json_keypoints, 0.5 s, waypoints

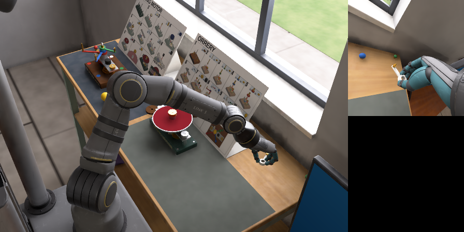R 579 -69 135, 8 6 -99, 76 -65 2, 13, tips 13 27 105, 21 52 106, 6 54 105. Base. Camera -76 -624 1043, 39 64 -66, 86 -52 0
{"arm": {"points": [569.3, -76.0, 254.7, 566.7, -57.9, 134.9, 591.8, -79.5, 135.7], "thumb": [13.1, 27.1, 104.6], "index": [20.9, 52.0, 105.8], "middle": [5.6, 53.7, 104.6]}, "base": [0.0, 0.0, 0.000]}

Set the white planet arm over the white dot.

{"arm": {"points": [558.4, -69.2, 262.5, 558.5, -54.6, 143.0, 575.1, -66.8, 143.3], "thumb": [14.6, 40.7, 100.3], "index": [19.2, 44.5, 103.3], "middle": [5.4, 48.0, 102.2]}, "base": [0.0, -0.2, 0.000]}
